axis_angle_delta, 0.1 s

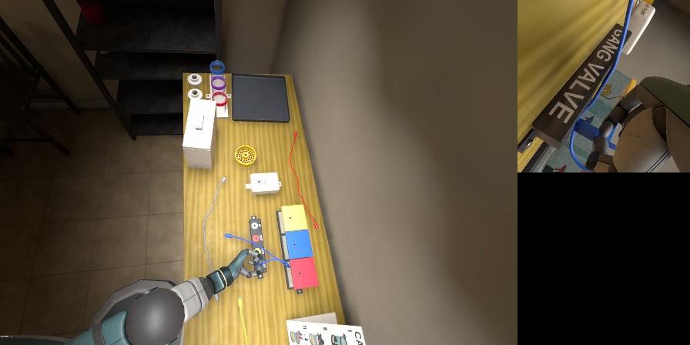R 368 -534 865, -9 -96 -27, 100 -9 0, 0, tips 17 35 106, 19 50 108, 7 45 62. Base. Camera 313 -386 1818, 40 -10 -91, 6 -99 14

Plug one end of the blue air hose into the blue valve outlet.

position: 0.0 0.0 0.1; rotation: -0.64 0.43 0.63 0.1; thumb: 0.3 1.8 -1.0; index: 0.4 -1.6 -1.2; middle: 0.0 0.0 0.0
base: 0.0 0.0 0.0
